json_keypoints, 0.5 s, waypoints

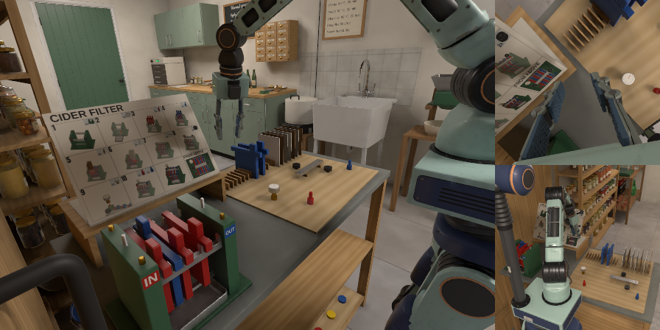R 620 170 265, 24 -9 -97, -46 -89 -3, 48. Base. Camera -2 723 486, 65 -66 -38, -72 -69 -4
{"arm": {"points": [591.3, 180.8, 381.2, 635.7, 200.0, 266.2, 604.6, 139.3, 264.3]}, "base": [0.0, 0.0, 0.000]}

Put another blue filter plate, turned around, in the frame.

{"arm": {"points": [662.1, 68.8, 370.1, 704.5, 54.8, 253.6, 641.4, 28.8, 253.8]}, "base": [0.0, -0.1, 0.000]}
